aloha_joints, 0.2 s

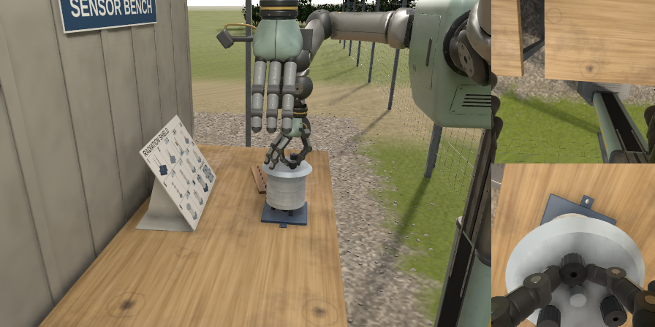R joints 93 38 -109 120 -72 -9 145, 432 -152 206, 4 2 -100, 89 45 5, 17, tips 0 -18 144, 23 78 145, 0 17 145, -23 78 145. L joints 156 51 -140 113 -84 36 -134, 448 353 496, 0 0 -100, 0 -100 0, 126, tips 0 76 145, 23 -74 147, 0 -74 147, -23 -74 147. Torso joints 938. Base. Camera 396 996 660, 15 -91 -38, -99 -16 0
[2.728, 0.893, -2.439, 1.968, -1.466, 0.632, -2.336, 1.00, 0.000, 0.076, 0.145, 0.023, -0.074, 0.147, 0.000, -0.074, 0.147, -0.023, -0.074, 0.147, 1.625, 0.655, -1.901, 2.099, -1.265, -0.153, 2.525, 0.13, 0.000, -0.018, 0.144, 0.023, 0.078, 0.145, 0.000, 0.017, 0.145, -0.023, 0.078, 0.145, 0.938, 0.000, 0.000, 0.000]

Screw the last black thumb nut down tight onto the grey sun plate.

[2.728, 0.893, -2.439, 1.969, -1.466, 0.632, -2.336, 1.00, 0.000, 0.076, 0.145, 0.023, -0.074, 0.147, 0.000, -0.074, 0.147, -0.023, -0.074, 0.147, 1.626, 0.654, -1.902, 2.099, -1.265, -0.151, 2.517, 0.02, 0.000, 0.015, 0.125, 0.023, 0.078, 0.145, 0.000, -0.029, 0.114, -0.023, 0.078, 0.145, 0.938, 0.000, 0.000, 0.000]
